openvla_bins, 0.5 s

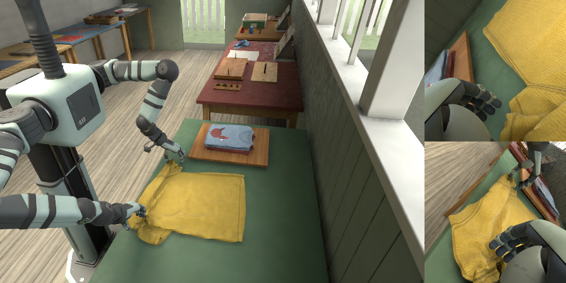R -284 284 941, 6 77 63, 39 -60 70, 48, tips 13 9 104, 18 70 106, 3 70 105, -10 70 102. L -175 92 1221, 2 82 57, -100 3 0, 48, tips 13 -9 104, 17 -70 106, 3 -70 105, -11 -70 102. Base. Camera 1610, -2 -82 -58

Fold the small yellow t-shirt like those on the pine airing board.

131 98 98 128 157 151 154 128 128 128 128 128 128 128 128 128 128 128 128 132 98 111 128 136 132 152 128 128 128 128 128 128 128 128 128 128 128 128 128 128 128
